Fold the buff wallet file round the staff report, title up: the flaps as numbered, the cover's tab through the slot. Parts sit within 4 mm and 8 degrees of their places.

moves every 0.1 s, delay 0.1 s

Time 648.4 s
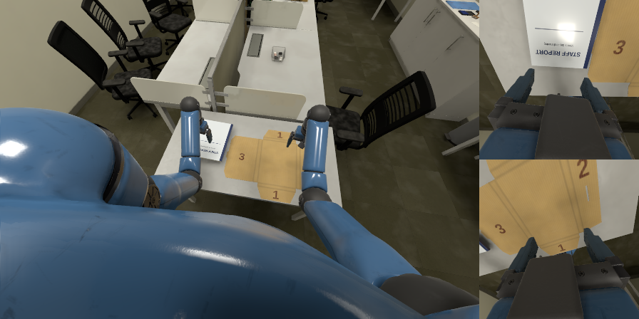C562 R572669356500600500594500466094e562633280 L447678376500600500594500466094e451642300

hold
B501501504
B505505513
B510511525
B515516537
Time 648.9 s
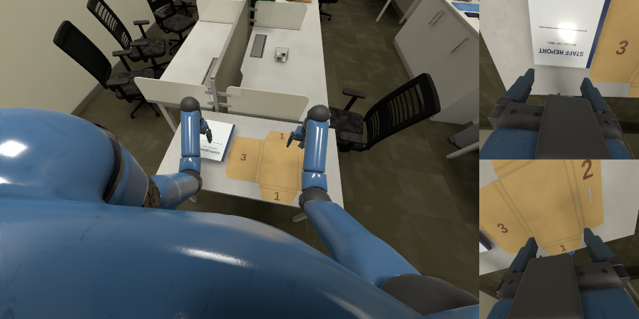C562 R572669357500600500594500466094e562633280 L447677377500600500594500466094e451642301

L497503503 B520520549
B523524558
B525528565
B527530570
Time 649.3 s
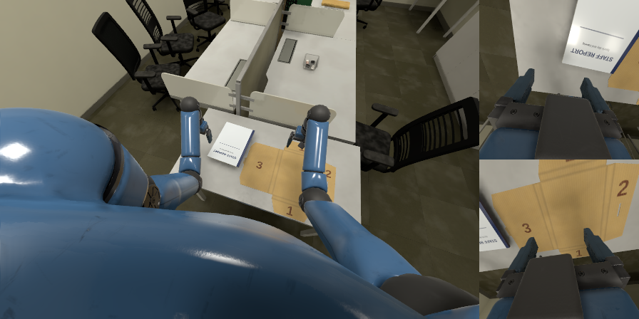C562 R572670356500600500594500466094e563633276 L447678376500600500594500466094e453642299

B528531574
B527531575
R499499499 B527531573
B526529569
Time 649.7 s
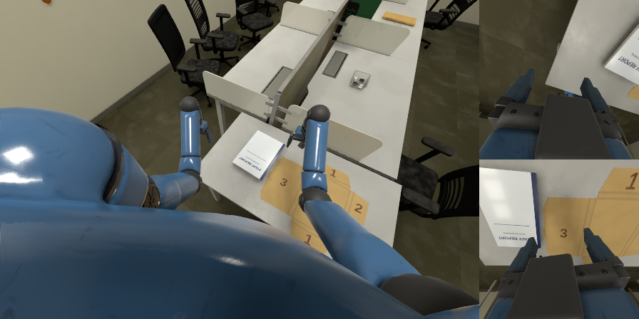C562 R572670356500600500594500466094e562633280 L447678376500600500594500466094e451642300

B524527564
B521523557
B518519547
B514514536
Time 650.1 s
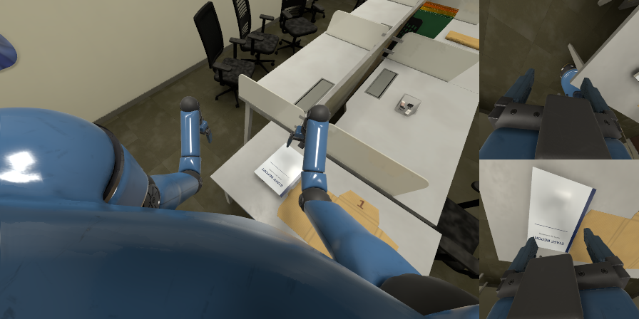C562 R573670356500600500594500466094e564633277 L447678376500600500594500466094e453642298

B510509524
B505504512
hold
hold
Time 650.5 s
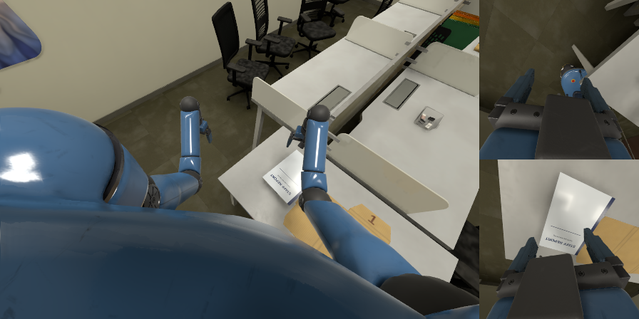C562 R572670356500600500594500466094e562633280 L447678376500600500594500466094e451642299

hold
hold
hold
R502502501500497501482 L511502494500497499482
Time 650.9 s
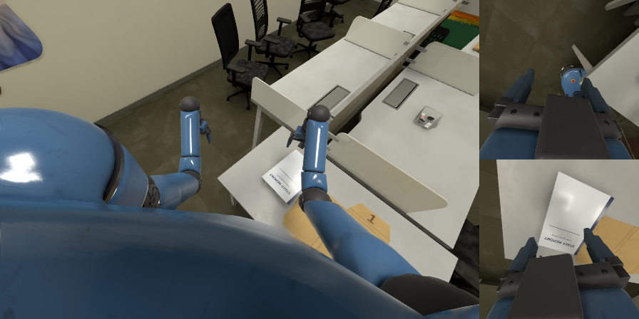C562 R572669356500600500594500466094e562633280 L447678376500600500594500466094e451642300

R507504501500493502500 L525502486500493498500
R511505500500490502500 L538501480500490498500
R512505500500488502500 L545502475501488498500
R513507500499487503500 L547503474501487497500
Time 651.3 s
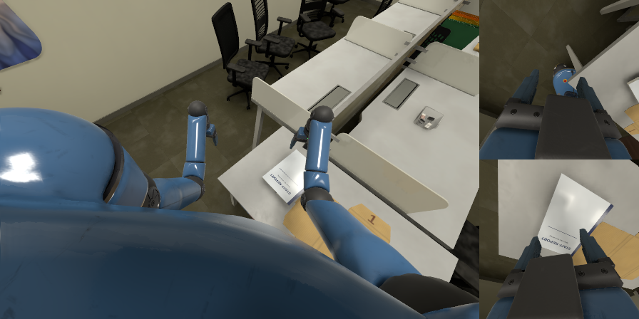C562 R576671357497600500597502478076e563632280 L460679370502600500597498478076e454644295

R512507501499487503500 L547503474500487496500
R511506502500487503500 L546503475500487496500
R512506502500487503500 L546504475500487497500
R512507501500487503500 L547503475500487497500
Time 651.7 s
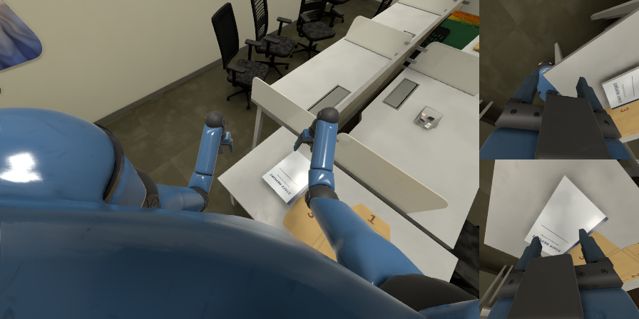C562 R581675357493600498600507498076e567631282 L480680358506600502600494498076e458647285

R513507500500487503500 L548503475501487496500
R513506501499487503500 L547503475501487496500
R512506501499487502500 L547503475500487496500
R511507501500487502500 L547503475500487496500
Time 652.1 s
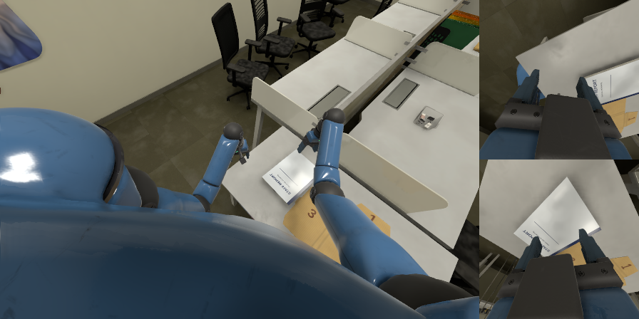C562 R586678358489599495598512518076e570628284 L501682347510599505598489518076e459649278

R512507501500487503500 L547503475500487496500
R513506501500487503500 L547503475500487496500
R513506500500487503500 L547503475500487497500
R512507500499487503500 L547503475501487497500
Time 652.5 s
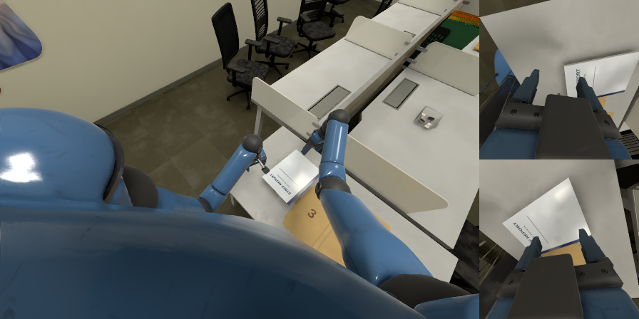C562 R592681358486599492591516537076e574625287 L522683336514599508592484537076e462649275

R513506501499488503500 L547503476501487496500
R512506501500488502500 L547503476500487496500
R511506501500487502500 L546503476500487496500
R510505500500489502500 L539502479500489497500
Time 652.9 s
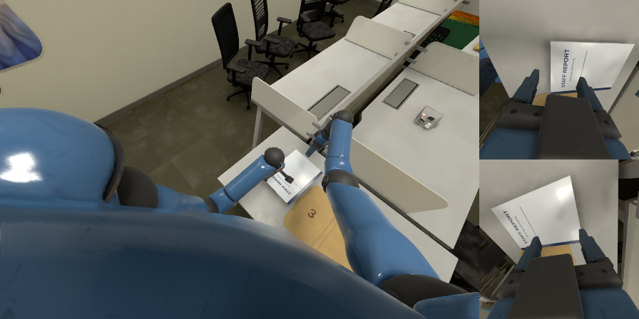C562 R597684358484598488582520554076e578620291 L542685325516598512582480554076e468648274

R509504500500492502500 L529501485500492498500
L517500492500496498500
R501500501500499500500
R499500500
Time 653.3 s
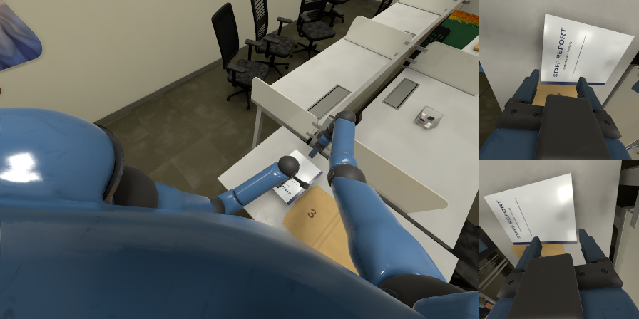C562 R600686359482597486575523562076e581615294 L553686320517598514575478562076e474647275

hold
hold
hold
L501500499
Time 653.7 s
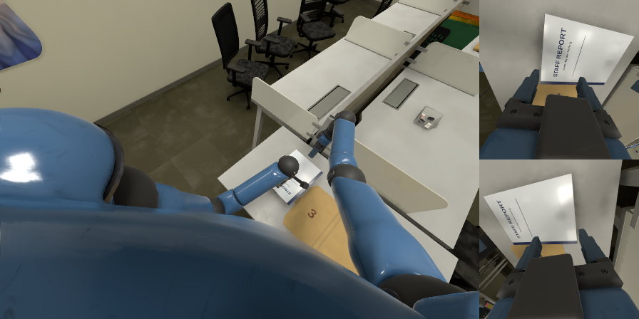C562 R600686359483597486575522562076e581615294 L553685320518597514575478562076e474647275

R501499499
hold
hold
hold
R500502500 L500501500
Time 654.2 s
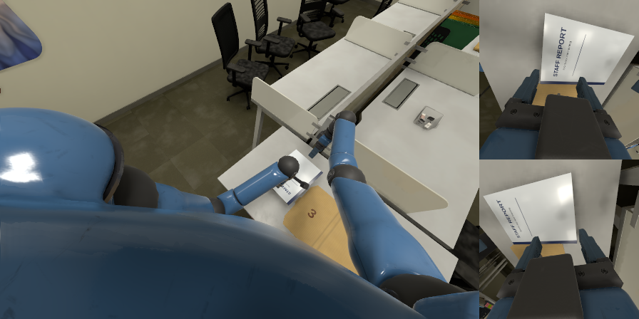C562 R600685358483597486575522562076e581615294 L553686320518597514575478562076e474647275

R500508500e500508500 L500507500e500508500
R500515500e500518500 L500516500e500517500
R500522500e500522500 L500523500e500522500
R500526500e500520501 L500526500e499522499
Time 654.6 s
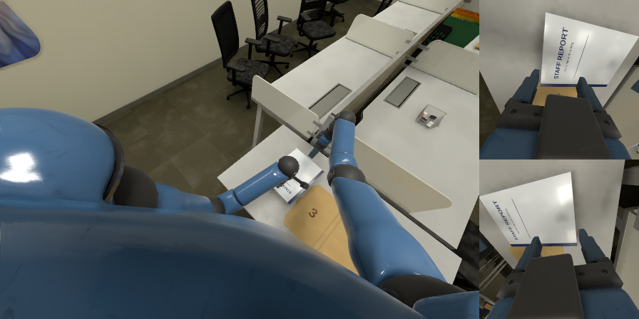C562 R600686359483597486575522562076e581614294 L553686320518597514575478562076e474646275

R500525500e500519501 L500524500e499521499
R500521500e500520501 L500521500e500520500
R499519500e500520500 L500519500e500520500
R499519499e500520500 L499519500e500520500
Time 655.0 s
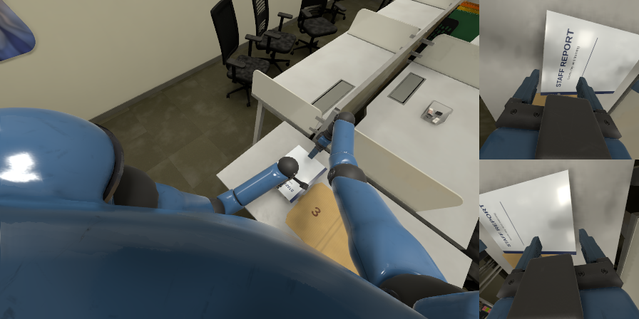C562 R600687358483597486575522562076e581613294 L553687320518597514575478562076e474646275

R500518499e500520500 L500518500e500520500
R500514500e500521499 L500513499e501520500
Re499515499 L500506499e501513500
R500500500
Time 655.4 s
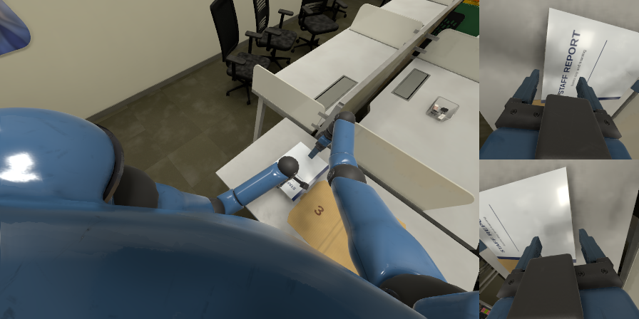C562 R600685358483597486575522562076e581615293 L553685320518597514575478562076e474647275

L500499500
hold
hold
R497507499 L501507502
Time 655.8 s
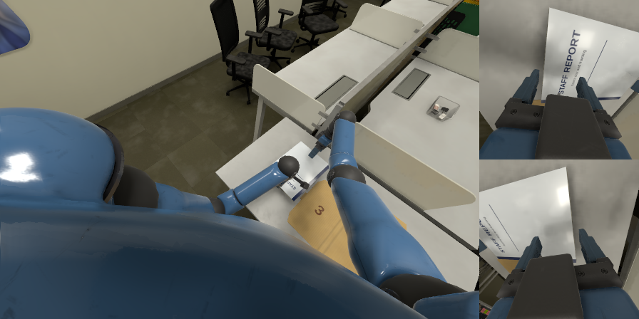C562 R600685358483597486575522562076e581615294 L553685320518597514575478562076e474647275

R494513497 L502514503501500500500
R494513496 L502513503
R497509498500499500500 L502508502
R497505497 L503504502
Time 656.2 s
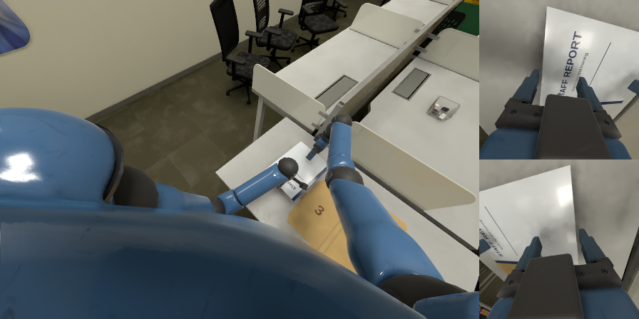C562 R598690357483597485575523562076e580616293 L554690321518597515575477562076e474647275

R496501497 L504501503
R496500497 L504499503
R496499497 L504499504
R496499496
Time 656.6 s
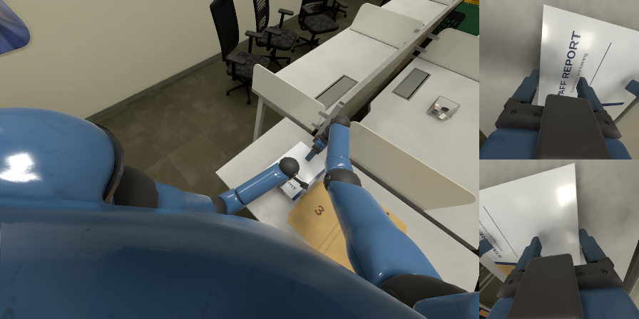C562 R598691357483598486575522562077e579618292 L555691321517598514575478562078e475646276

R496499496 L504497503501500499500
R495496496 L504494503
R495492497 L504489503
R496489496 L504484503
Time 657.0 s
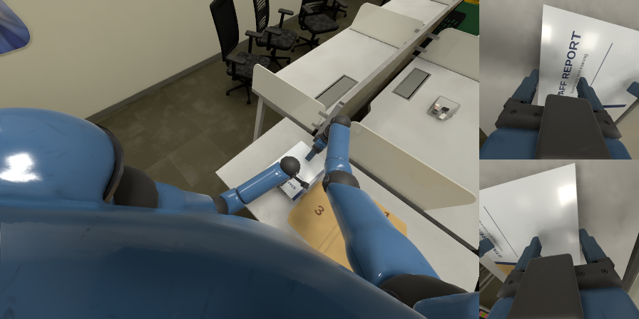C562 R597689356484598487575521562078e578620290 L555690321515598513576480562078e476646276

R496487496499501502500 L503483503
R493491494498505502500 L496487507502504498500
R490497492498509502500 L488493512502510498500
R486500488499515502500 L479496518501516498500
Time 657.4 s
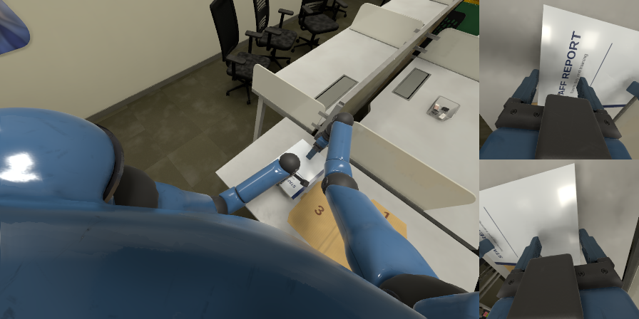C562 R596685356483598488580521557078e577622288 L551686324516598512580480556078e475646276

R482500485499520501500 L472497523501520498500
R477500482498523502500 L468497527501524498500
R473500480499526502500 L466496531501526498500
R471500479499527502500 L468496532501527497500
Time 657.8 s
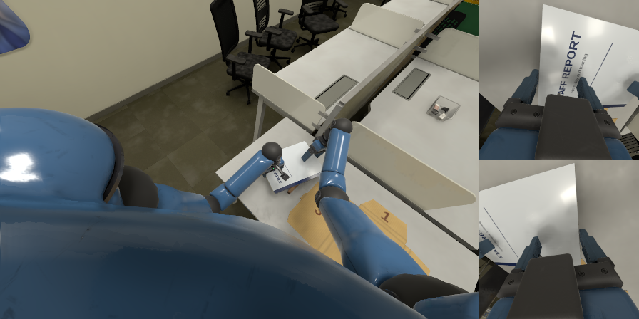C562 R590685350481598494593520531078e574630281 L538686333519598506593480531078e470647277

R468500479499527503500 L471497532501528497500
R465500479499527503500 L473497532501528498500
R462500480499527502500 L476496532501528498500
R459499481500527502500 L478497531501527498500
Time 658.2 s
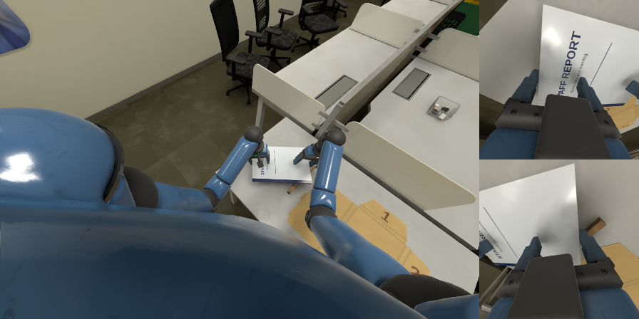C562 R578685341480598502597520490078e567640267 L524686346521598497597479491078e467647283

R457499482500527503500 L481497530501527498500
R455499483500527503500 L483497528501528498500
R453498485501527502500 L485498527500528498500
R451498487501527502500 L488498524499527499500
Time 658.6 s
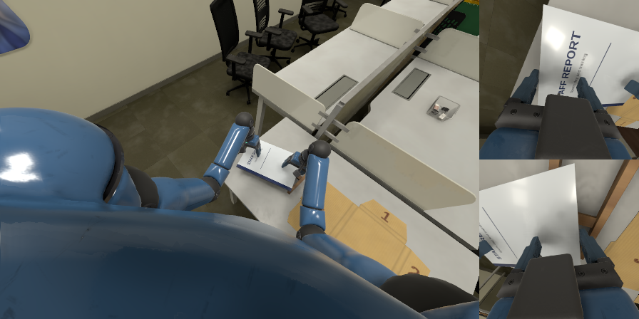C562 R559686332483598511583520447078e557647249 L513685362518598489583479448078e469642297

R449498489501527502500 L489498523499527499500
R448498492502527502500 L491498521500528498500
R446497494502527502500 L492499518499528499500
R445497496502527502500 L494499515499527499500
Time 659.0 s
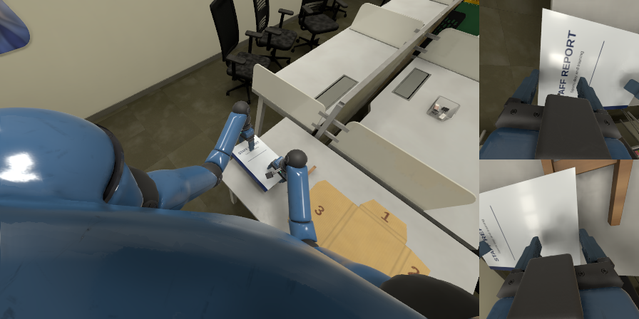C562 R541685328488598517559521422076e554649241 L508685371513598483558479422076e470637306

R447500495501527502500 L492499517500526499500
R451500497501525501500 L493499514500525500500
R455500499500522501500 L495499511500522500500
R465499500500517501500 L496500507500517500500
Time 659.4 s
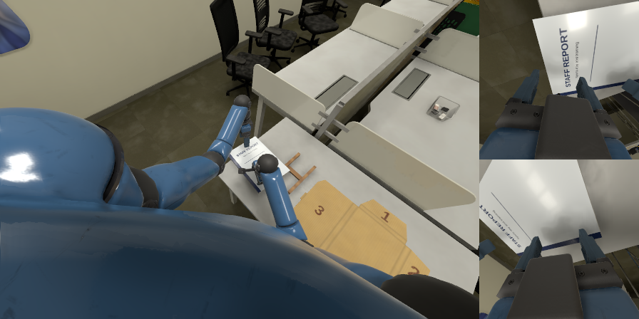C562 R516685326496598522521522405076e548649242 L505685378505597478520478405076e473630316

R476499500500512501500 L497499504500512500500
R487500500500507501500 L499499502500506500500
hold
R500499500
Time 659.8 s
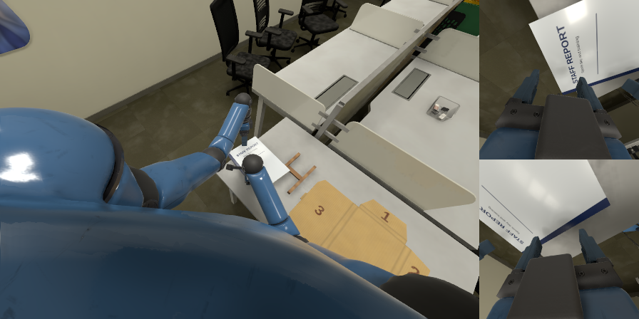C562 R509685326498598522509522403076e545648244 L504685379502597478509477403076e474629318

hold
R502500500500499500500
R508500500500495499500 L500501499500496500500
R517499500499491499500 L500503498499492500500
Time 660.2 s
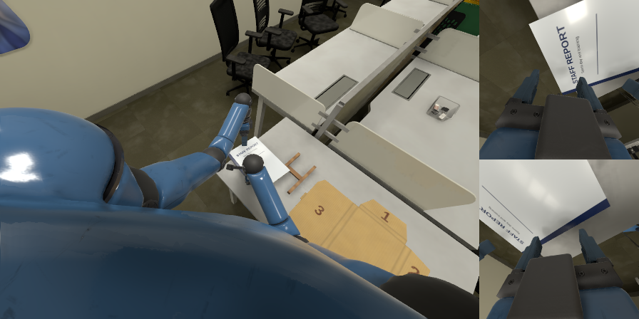C562 R510685326498598522511522403076e546648244 L504685379503597478510478403076e474629318

R525500499498488499500 L500505497498488499500
R530501499497486499500 L501505496498485499500
R533500499497484499500 L501505496498484499500
R533499499497484499500 L500506497497484498500
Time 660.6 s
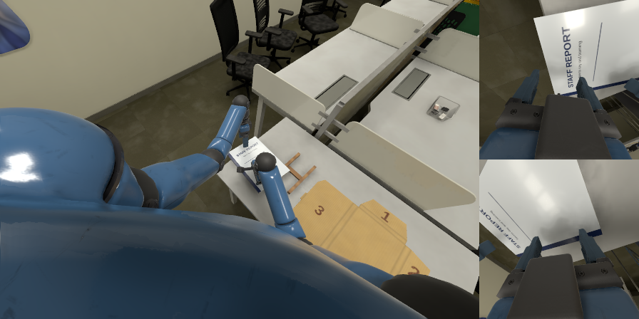C562 R521685326495598518530519406076e549649243 L504687378508597476529475408076e472630317

R532500499498484499500 L500507497497484498500
R531500499498485498500 L500506497497485499500
R527500499498487498500 L500504497498487499500
R521500500498490499500 L500503498499490499500
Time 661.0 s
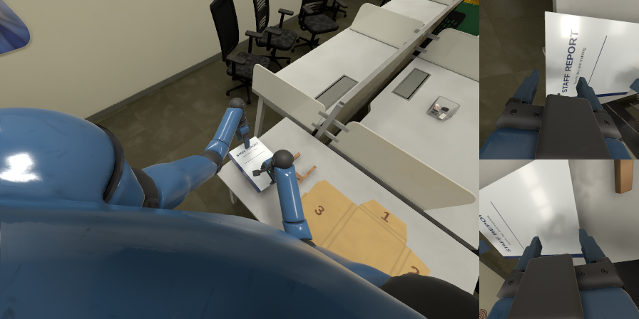C562 R535685326493599513551515415076e552649242 L505690376516595475549470418076e470631316

R512500500499494500500 L500502499499494500500
hold
hold
hold
hold
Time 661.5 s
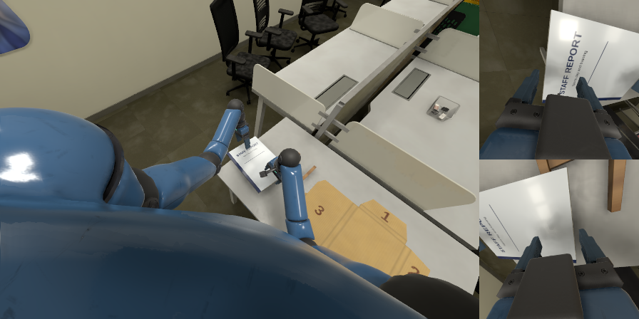C562 R540685326492599511557514419076e553649242 L505691376518595475555469422076e469632315

R499506502499500499500 L502507496
R499513505 L505514494499500499500
R499513504 L504514495
R499509502 L503509497
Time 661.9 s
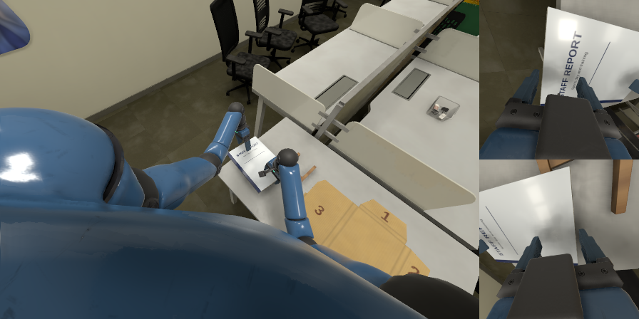C562 R539690327493599510558512419076e552649243 L506695374519595474554468423076e470633314

R498505502 L503504496
R497502503 L503500495
R496500505 L503499495
R496500505 L503499495500500500500
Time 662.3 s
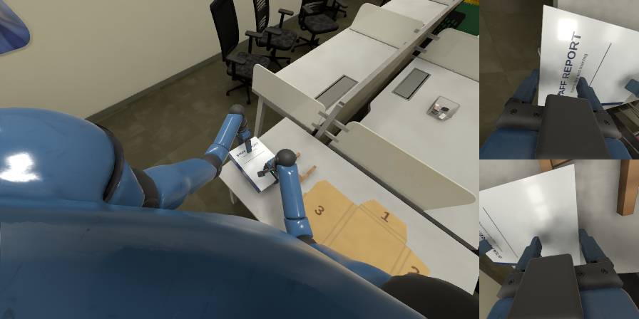C562 R539691328493599510558512419077e552648244 L507696373519595475555468423077e470633313

R496499505 L504498495
R497498505 L504497494499500500500
R497495505503500502500 L503493494500500500500
R497492504505500503500 L503489494501500500500
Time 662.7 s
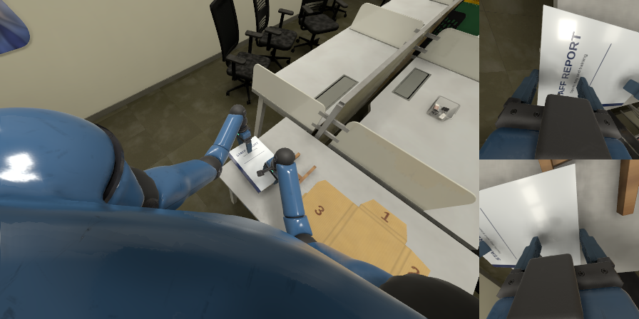C562 R539691328494599508558510419078e552648245 L507695373517596477556471422078e470634311

R497489504506500504500 L503484495501501501500
R497488504507500504500 L503482494501501501500
R497488504506500504500 L503483495502500501500
R496489504506500504500 L503485495501501501500
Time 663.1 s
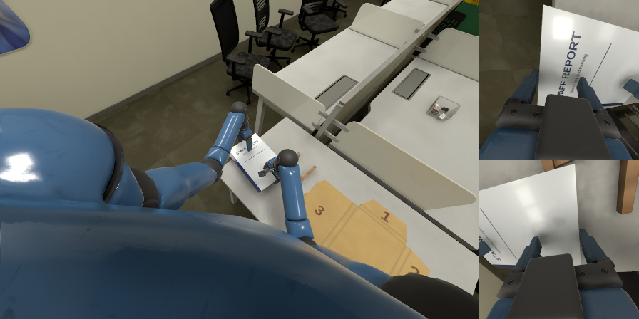C562 R539688328490599514557517420078e552649242 L507688373514597482557478421078e470636309

R492492504505503503500 L503490497500503500500
R487496503503506502500 L502496498499506500500
R481497502503508501500 L501499500498509499500
R475496502503511501500 L500500502497512499500
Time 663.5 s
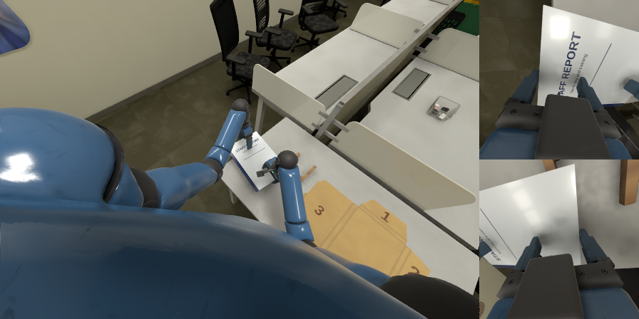C562 R534687327491598517550519416078e552649240 L506685374511598483550480416078e471635310

R471496502503514501500 L499500503497514499500
R468496502503515501500 L499500502498515499500
R467496503503515502500 L499500501498516499500
R468496504503515502500 L499500501498516499500
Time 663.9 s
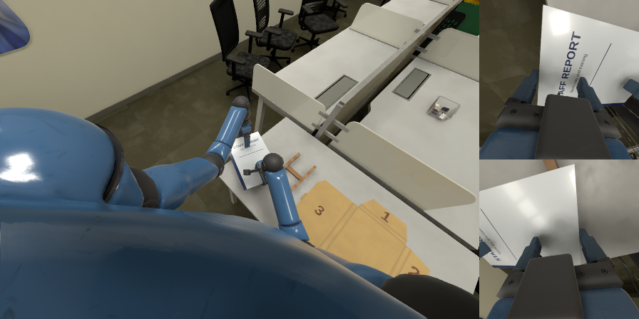C562 R524687326495598519533519408078e550649240 L505686377507598481534480408078e472633313

R470496505503514501500 L499500500498515500500
R473496505503513501500 L500500498498513500500
R478496505503510501500 L500500497497510500500
R484497506503507501500 L500500495497507500500
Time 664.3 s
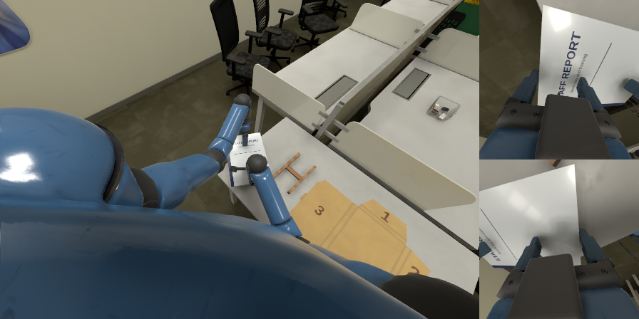C562 R512687325499598519514519403078e547648243 L504685380503598481514480403078e473630316

R491496506503504501500 L500500495497504499500
hold
hold
L501500493498501500500
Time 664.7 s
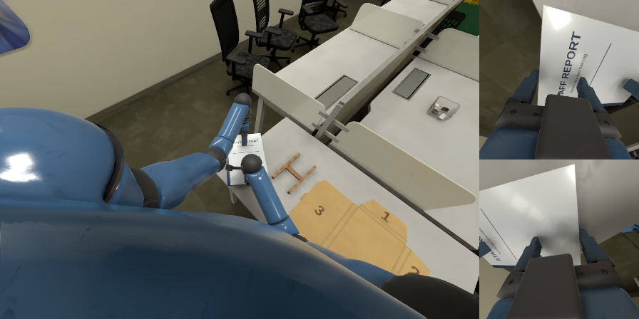C562 R509687325499598520509520402078e545648245 L504685380503598480509480403078e474629317

hold
hold
L500501494497500500500 B500499499
B499497495
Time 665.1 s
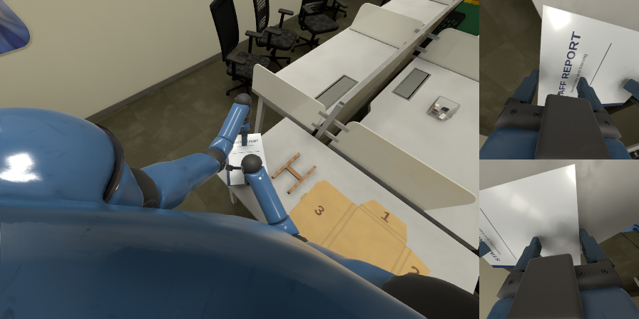C562 R509687325499598519509519402078e545648245 L504685380502598480509480402078e474629317

B498494486
L502500493 B497489476
B496484466
B495480457
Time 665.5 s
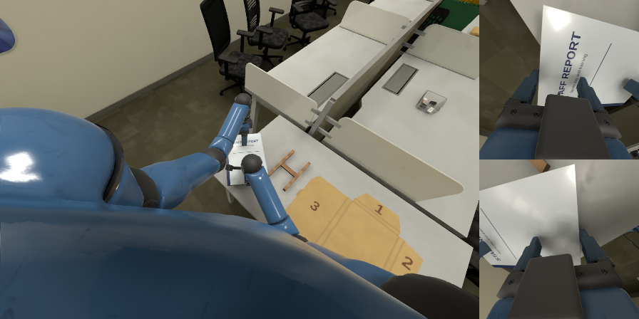C562 R510687325499598519509519402078e545648245 L505686380503598480509480402078e473629317

B495477449
B494474442
B492472435
B491469430
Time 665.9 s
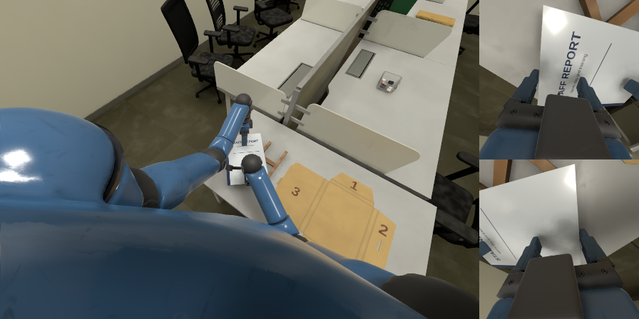C562 R509687325499598519509519402078e545648244 L504686380502598480509480402078e474629316

L501499492 B490467426
B490466423
B490466421
B490465421
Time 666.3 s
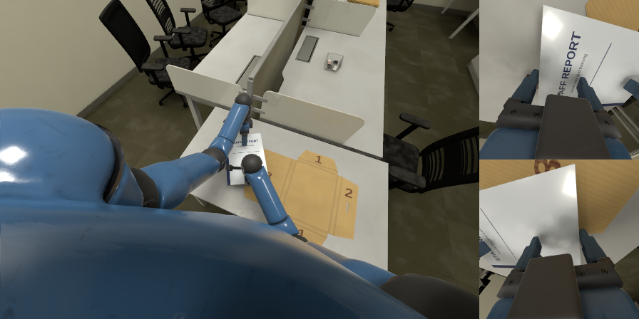C562 R509687325499598519509519402078e542648247 L504685380502598480509480402078e469629317

B490466423
B491467425
B491469428
B492471433
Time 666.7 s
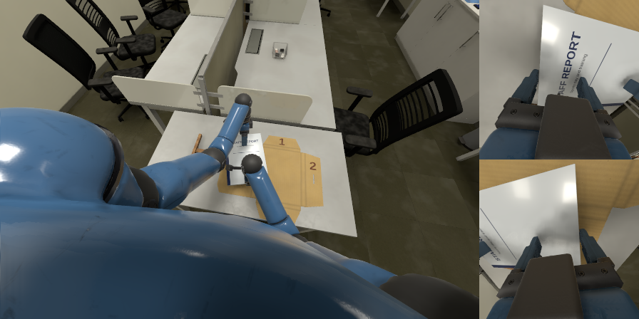C562 R509687325499598519509519402078e543648247 L504685380502598480509480402078e469629317

B493473440
B494476446
B495480454
B496484463
